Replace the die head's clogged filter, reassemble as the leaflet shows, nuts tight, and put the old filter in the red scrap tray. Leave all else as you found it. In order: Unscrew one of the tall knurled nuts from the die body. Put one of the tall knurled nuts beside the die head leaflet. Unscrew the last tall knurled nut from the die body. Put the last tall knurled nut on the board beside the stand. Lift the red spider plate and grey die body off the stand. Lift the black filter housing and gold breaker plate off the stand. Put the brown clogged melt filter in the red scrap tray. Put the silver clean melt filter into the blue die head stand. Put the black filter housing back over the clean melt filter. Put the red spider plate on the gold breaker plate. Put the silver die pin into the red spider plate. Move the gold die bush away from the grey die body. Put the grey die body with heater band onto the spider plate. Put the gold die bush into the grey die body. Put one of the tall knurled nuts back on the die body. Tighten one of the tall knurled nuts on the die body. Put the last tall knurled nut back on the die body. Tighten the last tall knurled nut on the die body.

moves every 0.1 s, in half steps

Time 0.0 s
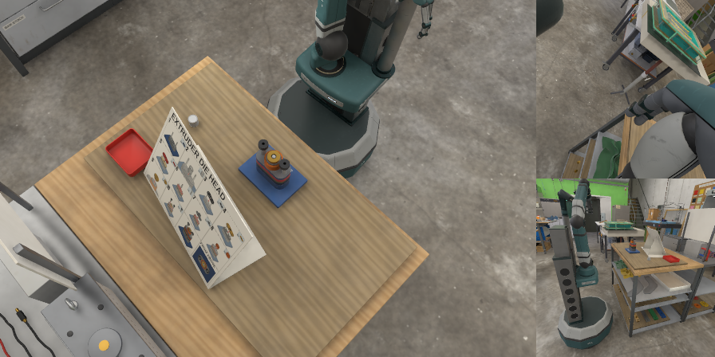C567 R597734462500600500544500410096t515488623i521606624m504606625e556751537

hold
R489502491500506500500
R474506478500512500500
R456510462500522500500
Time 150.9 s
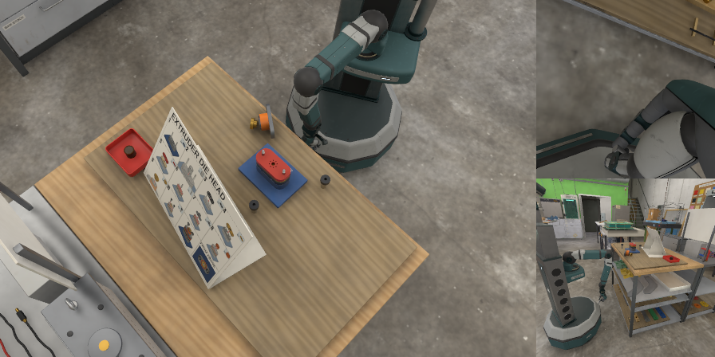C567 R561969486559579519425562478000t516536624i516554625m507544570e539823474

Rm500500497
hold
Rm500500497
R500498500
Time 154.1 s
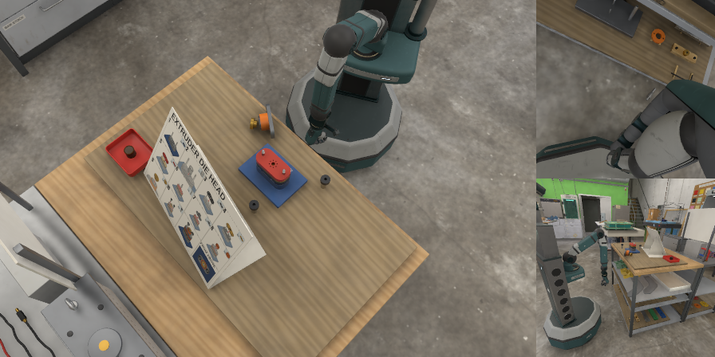C567 R563924472556579525427561468000t515539624i517550625m506544569e558777478

hold
R494504500499498502500t500503499i500499499
R482512503495494503500t500493500i499509501m500500502
R466524505489490509500t500481500i499522501m500500505
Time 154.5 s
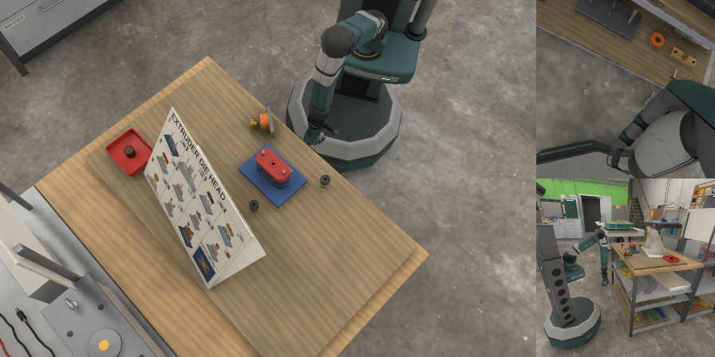C567 R560926472553581524427559465000t515537624i516554626m506544570e556778478

R450536509485484514500t501477500i499526500m500500505
R437544512483478520500t500482500
R431548512483476523500i499510499
R431550512486476525500
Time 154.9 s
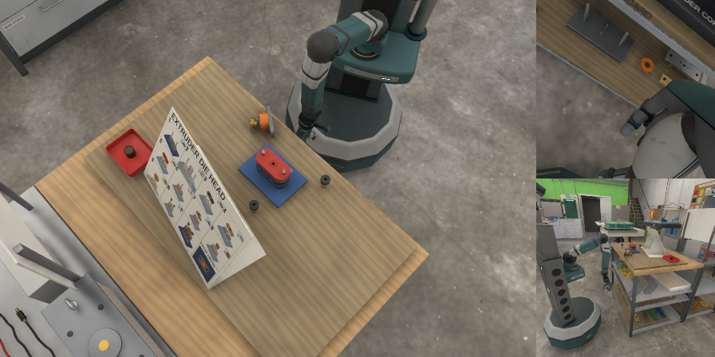C567 R547935474538590522427543447029t515517624i515578625m506544574e546786480

R433550513488474526500
R433548513491474529500i500499500
R436546513492476530500
R437546512495476530500
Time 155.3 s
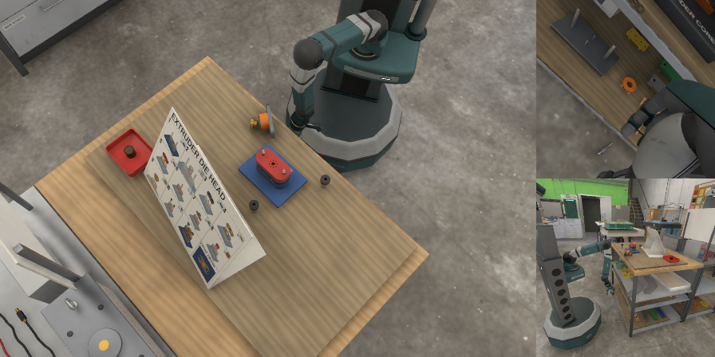C567 R532946476515597521431525432030t515516624i515577625m506544574e537798482

R439546513498476530500
R441546513499476531500
R443546511501476533500
R444546510502478531500
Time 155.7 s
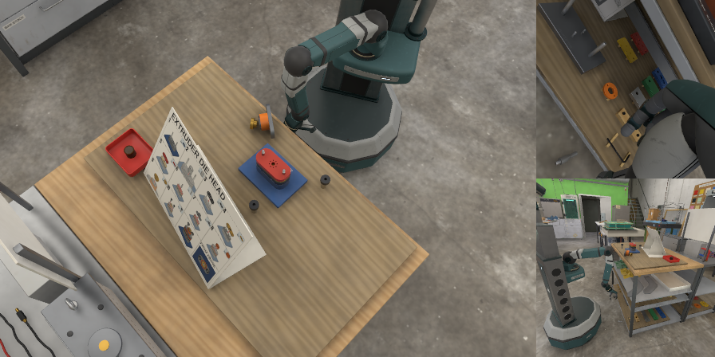C567 R519956478489597521441511420030t515516624i515577625m506544574e530811486

R444544510504478532500
R444544510504480532500
R447544510507480532500
R454538508508484528500
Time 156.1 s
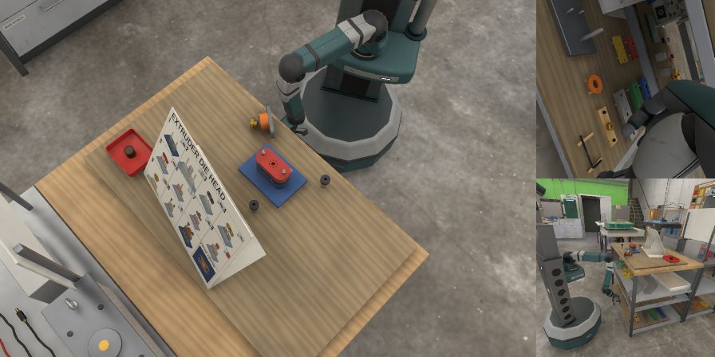C567 R506965480465591522452502413030t515516624i515577625m506544574e526826489

R465528507506488521500
R478518504504492514500
hold
hold
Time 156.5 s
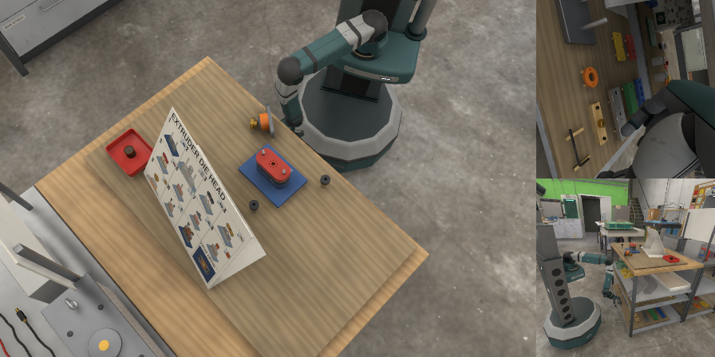C567 R502968481456587522456500410030t515516624i515577625m506544574e525832491

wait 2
R500500500
R500506500
R500516500e500518500
R500528500e500530500
